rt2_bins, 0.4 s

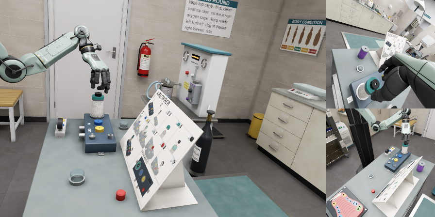R 462 440 202, 0 0 -100, 93 -36 0, 54, tips 19 14 151, 28 101 153, 6 73 140, -13 48 79. Base. Camera 1038 -528 524, -23 92 -33, 95 29 15

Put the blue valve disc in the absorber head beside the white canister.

0 128 128 128 128 128 128 72 129 116 126 123 137 126 130 119 102 128 128 128 128 128 128
